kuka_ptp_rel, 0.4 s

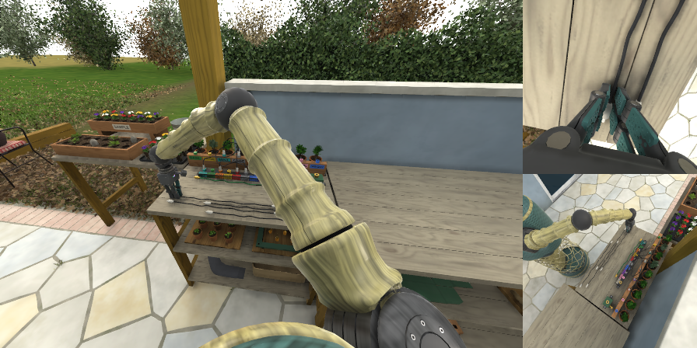R joints 115 9 31 69 141 57 166, 925 -90 18, 0 0 -100, -70 71 0, 12. Torso joints 569. Base. Head -36 35. Camera 121 -52 615, 66 -48 -57, -59 -81 0

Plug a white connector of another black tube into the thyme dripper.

PTP_REL {A1 2.72, A2 -3.18, A3 -1.74, A4 -1.31, A5 -3.17, A6 5.94, A7 -3.15}
GRIP(0.0)
